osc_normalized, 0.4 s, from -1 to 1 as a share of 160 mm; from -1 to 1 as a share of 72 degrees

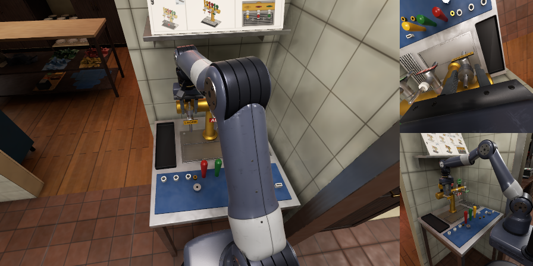R 601 109 262, 0 0 -100, 7 100 0, 41. Base. Head -8 47. Camera 20 143 756, 67 -9 -74, -13 -99 0

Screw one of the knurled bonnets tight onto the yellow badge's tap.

[-0.002, -0.002, -0.002, -0.002, -0.006, 0.004, 0.48, 0.000, 0.000, 0.000, 0.000, 0.000]
